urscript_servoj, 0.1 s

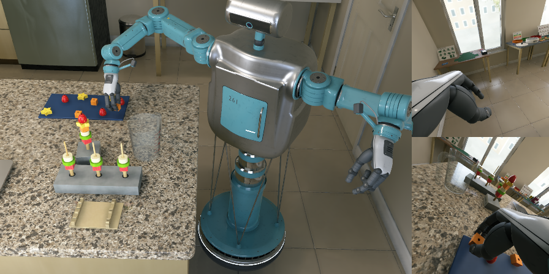R joints 80 109 -85 110 118 -47 -32, 351 -477 58, -6 13 -99, 92 40 0, 20, tips 15 27 124, 21 63 125, 4 62 125. L joints 84 95 -44 104 84 -77 63, 456 509 291, 34 -37 -87, -73 -68 0, 14, tips 15 -27 124, 15 -67 125, 7 -44 74. Torso joints 300. Base. Camera 1266 604 991, -65 -44 -62, -59 81 4
servoj([1.3959, 1.9017, -1.4802, 1.9259, 2.0558, -0.8276, -0.5593]) # right
rq_move(203) # right
set_thumb([0.015, 0.027, 0.124]) # right
set_index([0.021, 0.063, 0.125]) # right
set_middle([0.004, 0.062, 0.125]) # right
servoj([1.4605, 1.6518, -0.7694, 1.8156, 1.4652, -1.3484, 1.0976]) # left
rq_move(218) # left
set_thumb([0.015, -0.027, 0.124]) # left
set_index([0.015, -0.067, 0.125]) # left
set_middle([0.007, -0.044, 0.074]) # left
set_torso([0.300])
set_base([0.000, 0.000, 0.0000])

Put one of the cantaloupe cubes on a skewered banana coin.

servoj([1.3912, 1.8294, -1.3485, 1.9667, 1.9740, -0.8970, -0.3820]) # right
rq_move(242) # right
set_thumb([0.015, 0.033, 0.123]) # right
set_index([0.021, 0.059, 0.124]) # right
set_middle([0.004, 0.060, 0.124]) # right
rq_move(217) # left
set_index([0.016, -0.066, 0.125]) # left
set_middle([0.006, -0.044, 0.074]) # left
set_base([0.000, 0.000, 0.0001])
